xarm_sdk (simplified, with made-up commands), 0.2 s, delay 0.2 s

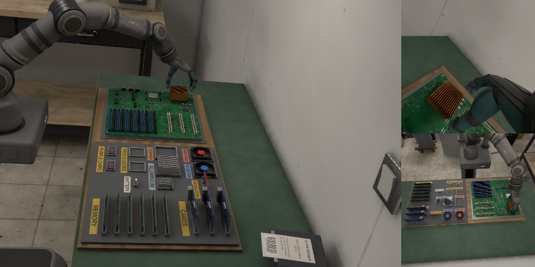R 616 226 86, -1 0 -100, 100 0 -1, 70, tips 13 -2 104, 20 81 106, 5 80 105. Base. Camera 411 -1321 798, 17 85 -49, 98 -12 13
arm.set_servo_cartesian([616.0, 225.9, 86.1, -179.7, 0.1, 90.2])
arm.set_gripper_position(734)
arm.move_thumb(12.9, -1.9, 104.5)
arm.move_index(20.3, 80.6, 105.5)
arm.move_middle(5.4, 80.2, 105.2)
base.move(0.0, 0.0, 0.0)

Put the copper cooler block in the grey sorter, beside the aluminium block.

arm.set_servo_cartesian([619.2, 253.8, 79.4, -180.0, 0.0, 90.3])
arm.set_gripper_position(737)
arm.move_thumb(13.0, -1.8, 104.5)
arm.move_index(20.2, 81.1, 105.5)
arm.move_middle(5.4, 80.4, 105.2)
base.move(0.0, 0.2, 0.0)
